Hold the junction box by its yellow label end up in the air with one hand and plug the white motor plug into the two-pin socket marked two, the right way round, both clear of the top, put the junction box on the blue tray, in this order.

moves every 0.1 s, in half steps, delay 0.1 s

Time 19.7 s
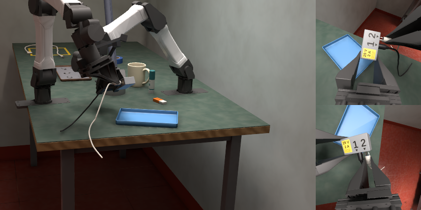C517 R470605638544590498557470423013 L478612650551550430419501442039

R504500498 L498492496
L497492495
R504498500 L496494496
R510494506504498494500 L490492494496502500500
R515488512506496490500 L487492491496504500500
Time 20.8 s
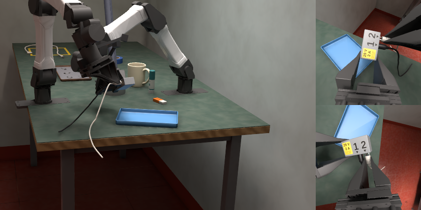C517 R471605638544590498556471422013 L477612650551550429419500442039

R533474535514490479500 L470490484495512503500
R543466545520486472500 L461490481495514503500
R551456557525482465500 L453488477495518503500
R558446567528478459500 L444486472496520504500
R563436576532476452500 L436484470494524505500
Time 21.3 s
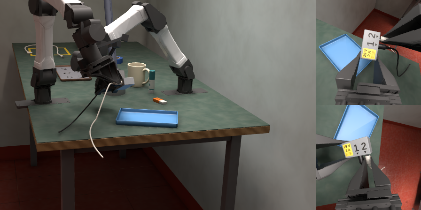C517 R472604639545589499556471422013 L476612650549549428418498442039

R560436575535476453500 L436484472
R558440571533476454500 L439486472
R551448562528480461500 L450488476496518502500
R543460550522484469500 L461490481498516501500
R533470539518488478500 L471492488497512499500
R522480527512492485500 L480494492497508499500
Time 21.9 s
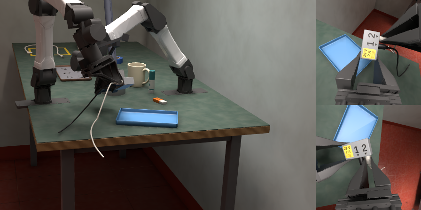C517 R473604639545589498556470423013 L476611649549549428418499443039

R514490515507496492500 L489494496499504498500
R504498503502500499500 L500496500501502497500
R491508491495502507500 L508496503500498496500
R481514480490506512500 L514498506500496496500
R480514479491506513500 L515498508
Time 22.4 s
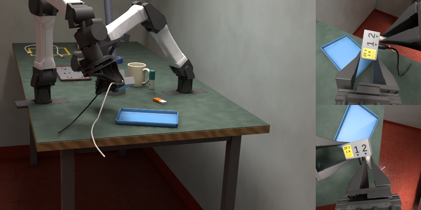C517 R472605639543590497556470423013 L477611650551549429419501442039

R485512483 L510498506497496499500
R493506490496502504500 L503496501497498499500
R501500497497500499500 L498494496496500502500
R504498498499500498500 L498494496
L499494498
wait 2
R500500496497502499510
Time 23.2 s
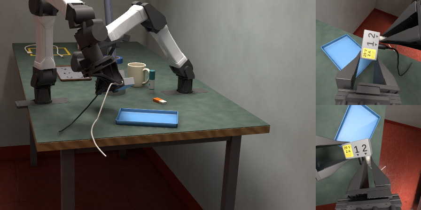C517 R472605639543590497556471423013 L477612650551549429418501442039

R500500496497502499505
hold
hold
R497494499
R493488499
R487474500
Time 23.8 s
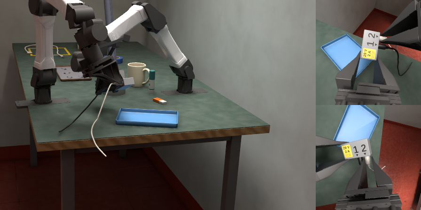C517 R472605639543590496556470423018 L477612650551549429418501442039

R481462498
R472452498496496502500 L505494502501498502500
R462446497488492504500 L517496507505494506500
R451448491480486505522 L530500514513488512500
R440458483474484506500 L539504519517484516500
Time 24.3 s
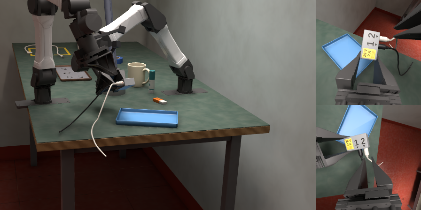C517 R466595638542591493558467426018 L479612651551553432420501440039

R436468479472484507500 L542510521522482521500
R436476479477486507500 L540518522522480522500
R445480480482490505500 L537526520524480521500
R456486484490492503500 L533532517524480521500
R470490490495496503500 L528536515524480521500
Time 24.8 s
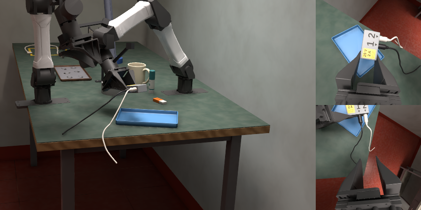C517 R453589633540590481567458439040 L487616656550570450428502430039

L522540512524480521500
L515542508521482519500
L510546506516486514500
L507544505509492509500
L504538503504496504500
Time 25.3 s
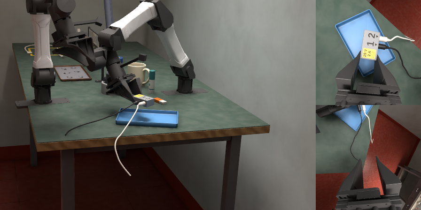C517 R450588631539590480568457441040 L492626659544585471439505421039

L503526501
hold
hold
L502502499
hold
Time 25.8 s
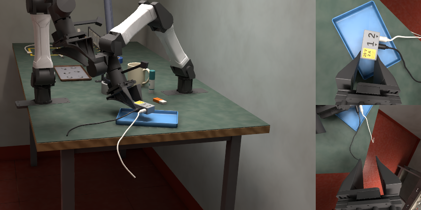C517 R450588631539590480568457441040 L492631659542587474440506420039

hold
hold
hold
hold
hold
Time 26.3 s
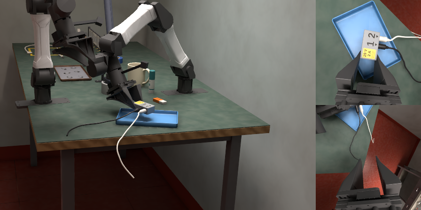C517 R450588631539590480568457441040 L492631659543587474440506420039

hold
hold
hold
L499510498497500499500
L499516498496502497500
L501522497496500496500
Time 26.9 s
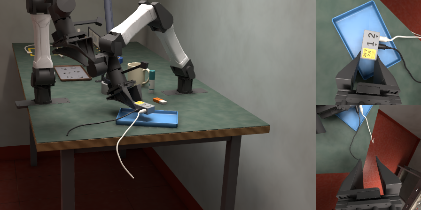C517 R450588631539590480568457441040 L492632659542587474440505421039

L503524496
L502524499
L502518499
L501512497
L501508497497500499515
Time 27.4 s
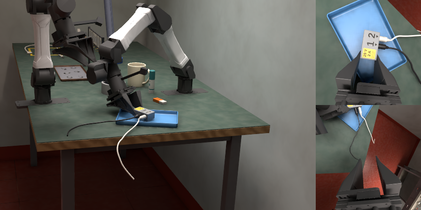C517 R450588631539590480568457441040 L492637659543586473440505421039

L502506499
hold
hold
L499498498
L496486502
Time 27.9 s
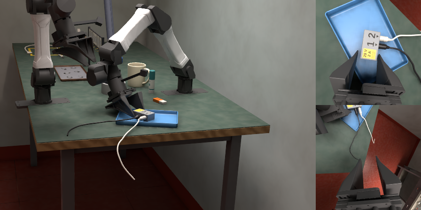C517 R450588631539590480568457441040 L492638659544586472439505421054

L494470505
L492450515
L492432524
L492414538
R499500503500498500500 L493404548
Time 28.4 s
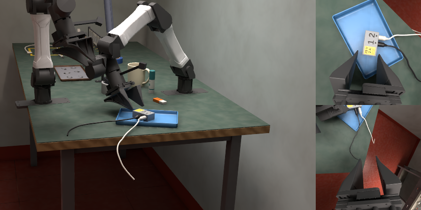C517 R450588631539590480568457441040 L491628663544585472439505421054

L497412548
L502428544
L502450535
L505466527
L504480516
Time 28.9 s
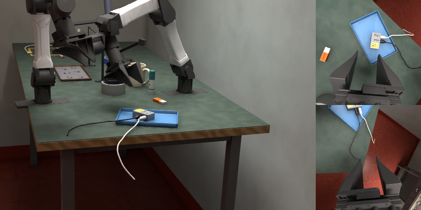C517 R450588631539590480568457441040 L490612672544585471439505421054

hold
L500498504
hold
hold
hold
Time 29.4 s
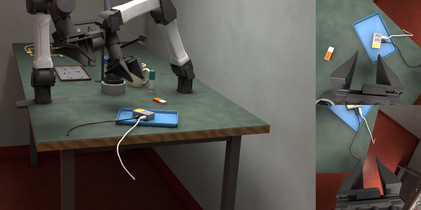C517 R450588631539590480568457441040 L491610673544585471439505421054

hold
hold
hold
hold
hold
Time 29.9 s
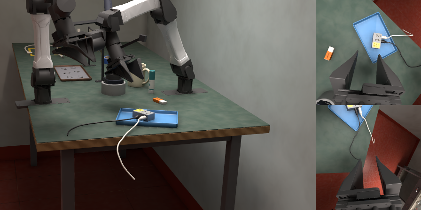C517 R450588631539590480568457441040 L491610673544585471439505421054

done
